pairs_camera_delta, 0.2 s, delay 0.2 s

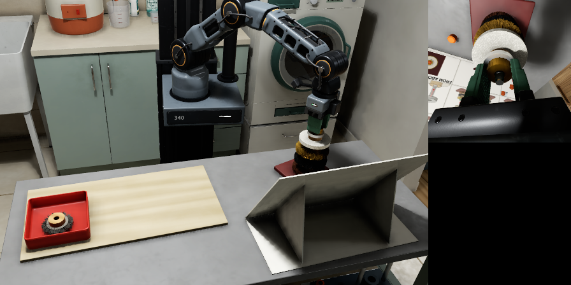R 300 -51 1201, -4 82 57, 65 -41 64, 33. Camera 814, 4 -82 -57

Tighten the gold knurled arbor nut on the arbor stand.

position x=-1 y=+0 z=+0 rotation rx=-2.0 ry=+38.6 rz=+27.4 grip=-32
